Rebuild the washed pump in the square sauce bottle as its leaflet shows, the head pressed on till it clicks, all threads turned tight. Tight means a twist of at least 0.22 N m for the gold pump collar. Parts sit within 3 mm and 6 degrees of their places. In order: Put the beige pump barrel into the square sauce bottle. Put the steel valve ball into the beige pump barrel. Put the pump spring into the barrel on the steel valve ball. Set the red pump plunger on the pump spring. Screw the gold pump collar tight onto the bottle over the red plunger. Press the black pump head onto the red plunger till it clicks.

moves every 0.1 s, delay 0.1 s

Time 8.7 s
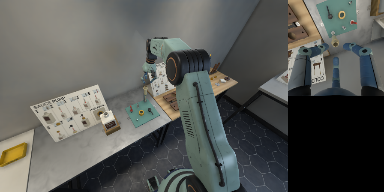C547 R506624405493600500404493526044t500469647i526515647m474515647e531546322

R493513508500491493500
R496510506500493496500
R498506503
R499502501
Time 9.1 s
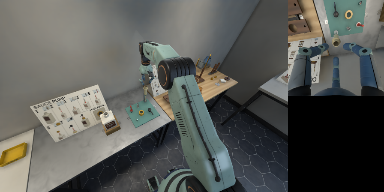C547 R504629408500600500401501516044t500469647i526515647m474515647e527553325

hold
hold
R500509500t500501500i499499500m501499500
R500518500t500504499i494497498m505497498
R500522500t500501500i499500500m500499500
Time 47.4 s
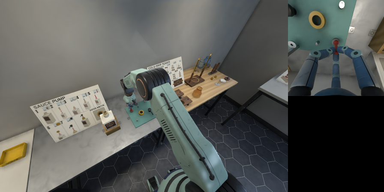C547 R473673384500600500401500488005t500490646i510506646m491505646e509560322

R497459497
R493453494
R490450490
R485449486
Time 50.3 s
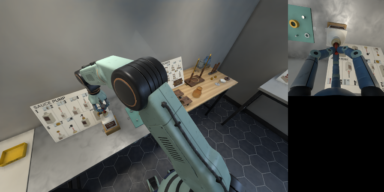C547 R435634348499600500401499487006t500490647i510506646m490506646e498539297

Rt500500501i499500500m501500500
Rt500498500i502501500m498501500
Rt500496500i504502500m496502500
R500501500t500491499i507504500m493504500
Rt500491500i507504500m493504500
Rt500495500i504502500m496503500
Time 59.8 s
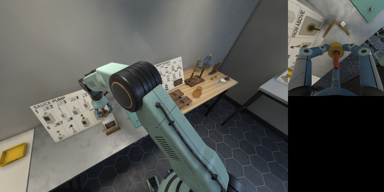C547 R435645348500600500562500422039t500473646i523514646m476514646e495543299

R500502500
R500504500500504500500
R500504500500525500500
R501502500500547500500
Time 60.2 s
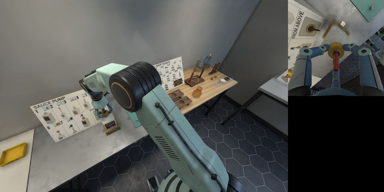C547 R435646348500600500549500413039t500473646i523514646m476514646e495543299

R500502500500558500500
R500502500500560500500
R500502500500560499500
R500502500500560499500
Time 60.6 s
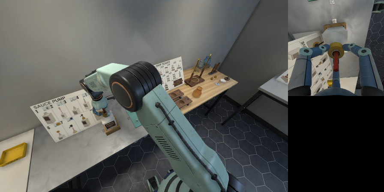C547 R435646348500600500466500406039t500473646i523514646m476514646e495543299

R500502500501561499500
R500502500501561500500
R500502500500560500500
R500502500500560500500
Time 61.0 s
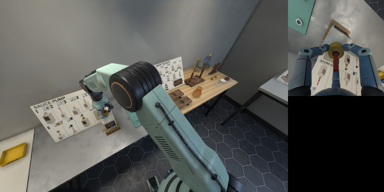C547 R435646348500600500405500468039t500473646i523514646m476514646e495543299

R500502500500561500500
R500502500500560500500
R500502501500560499500
R500502501500561499500
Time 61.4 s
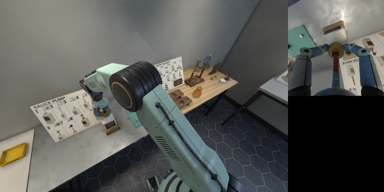C547 R435646348500600500416500555039t500473646i524514646m476514646e495543299

R500502500500560500500
R501502500500561500500
R501502500500561499500
R500502500500561499500
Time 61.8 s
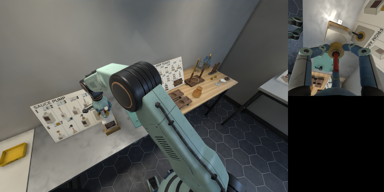C547 R435646348500600500490500600039t500473646i524514646m476514646e495544299

R500502500501560500500
R501502500501561500500
R500502500500561500500
R500502500500561499500
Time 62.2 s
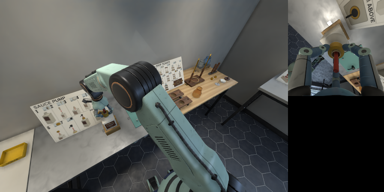C547 R435646348499600500571500570039t500473646i524514646m476514646e495543299

R500502500500561499500
R500502500500560500500
R501502500500561500500
R500502500500557500500
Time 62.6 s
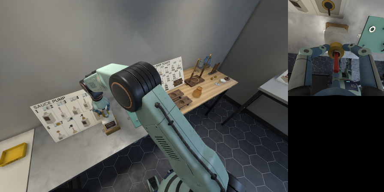C547 R435646348500600500599500487039t500473646i523514646m476514646e495544299

R500502500500536500500
hold
hold
hold
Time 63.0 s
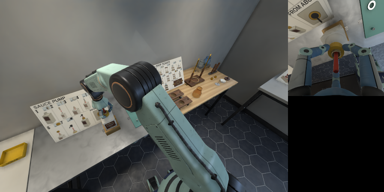C547 R435646348499600500590501457039t500473646i523514646m476514646e495543299

Rt500507497i490495496m509494496
R500502500500499499500t500499500i499500500m501500500
Rt500498500i502501500m498501500
R500501500500495500500t500496500i503502500m497502500
R500501500500474500500i503502500m497502500
R500500500500453500500
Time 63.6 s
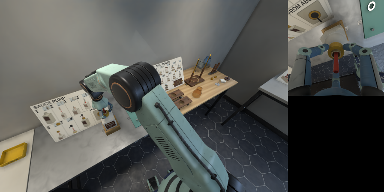C547 R435647348500600500594500465045t500469646i526515646m473515646e495544299

R500500500499443501500t500499500i502501500
R500500500499440501500t500498500i502501500m499501500
R500500500500440500500t500498501m499501501
R500500500500440500500m499501501
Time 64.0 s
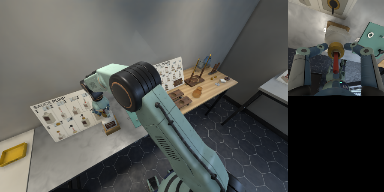C547 R435647348500600500588500548050t500467646i528517646m471517646e495544299

R500500500499441500500i501500501
R500500500499440500500m499500500
R500500500500440501500i501500500
R500500500500441501500
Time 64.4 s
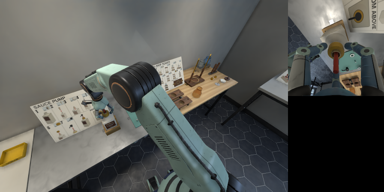C547 R435647348500600500518500598052t500466647i530517647m470517647e495544299

R500500500499440500500
R500500500499440500500
R500500500500440500500
R500500500500441500500
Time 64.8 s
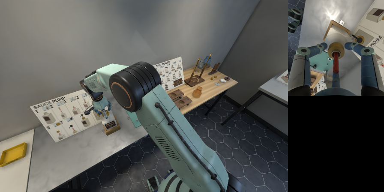C547 R435647348500600500435500576053t500466647i530517646m470517647e495544299

R500500500500441500500
R500500500500441500500
R500500500499440500500
R500500500499440500500
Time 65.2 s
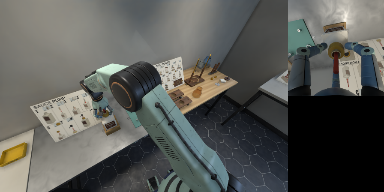C547 R435647348500600500400500497053t500466647i530517646m470517647e495544299

R500500500500440500500
R500500500500440500500
R500500500500440500500
R500500500499440500500
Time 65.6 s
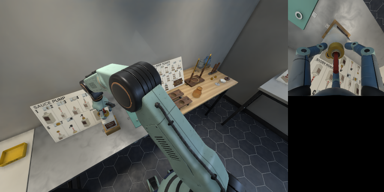C547 R435647348500600500440500420053t500466647i530517646m470517647e495544299

R500500500499441500500
R500500500500441501500t500505500i496498500m504498500
R500500500500441501500
R500500500500445500500t500505500m504498500
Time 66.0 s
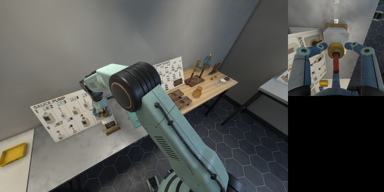C547 R435647348500600500525500403049t500468647i529516646m471517647e495543299

R500500500500466500500t500505500i496498500m504498500
Rt500505500i496498500m504498500
R500500500t500501500m500499500
R500500500500505500500t500504498i496497498m505497498
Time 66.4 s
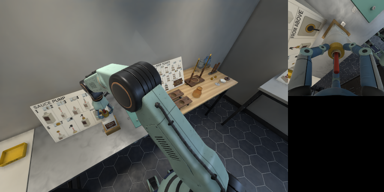C547 R435647348500600500562500421042t500472647i525515647m474515647e495543299

R500501500500526500500t500510496i488493495m513492495
R500501500500548500500t500515494i483490492m519489491
R500501500500558500500t500516494i481490492m519488491
R500501500500559499500t500517494i480490491m519488491
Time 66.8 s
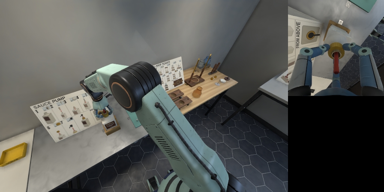C547 R435647348500600500518500402039t500473646i525513646m476515646e495544299

R500501500500560499500t500516493
R500501500501560500500
R500501500501560500500
R499501500500560500500
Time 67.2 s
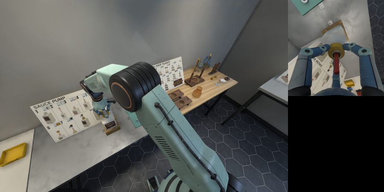C547 R435647348500600501435500424039t500474646i525513646m476515646e495544299

R499501500500559500500
R500501500500559500500
R500501500500559500500
R500501500500560499500i479491491m518487491
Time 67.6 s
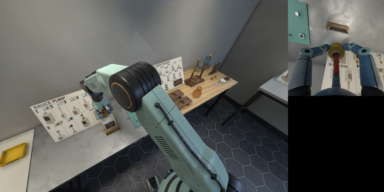C547 R435647348500600500400500504039t500474646i525513646m476515646e495544299

R500501500500560499500
R499501500501560500500
R500501501501559500500
R500501500500560500500
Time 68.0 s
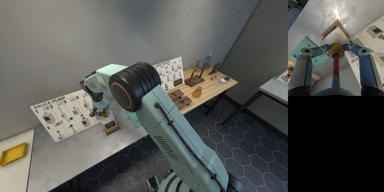C547 R435647348500600500440500580039t500474646i524514646m476514646e495544299

R500501500500561500500
R500501501500560500500
R500501501500560499500
R500501500500560499500
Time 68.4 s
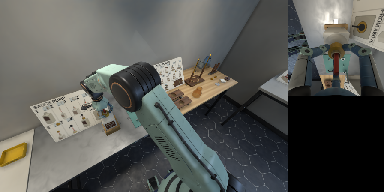C547 R435647348500600500525500597039t500474646i524514646m476514646e495544300

R500501500501560500500
R500501500501559500500
R500501500500560500500
R500501500500559500500
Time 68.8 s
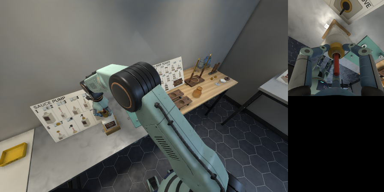C547 R435647348500600500591500542039t500474646i524514646m476514646e495544299

R501501500500560499500
R501501500500556499500
R500501500500535500500
R500501500500512500500
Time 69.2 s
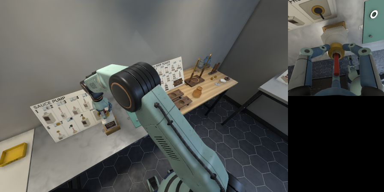C547 R435648348500600500592500461039t500474646i524514646m476514646e495544299

hold
hold
Rt500512496i485493494m514490494
R500500500500499500500t500504499i495497499m505496499
R500500500500498500500t500499500i501500500m499501500
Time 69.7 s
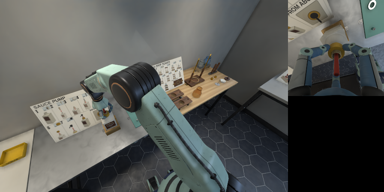C547 R435648348500600500591500458039t500473646i524514646m475514646e495544299

R500500500500494500500t500497500i503502500m498502500
R500500500500474500500t500496500i504503500m496503500
R500500500500453500500t500494500i505503500m496503500
R500499500500443500500t500495500i503502500m496502500
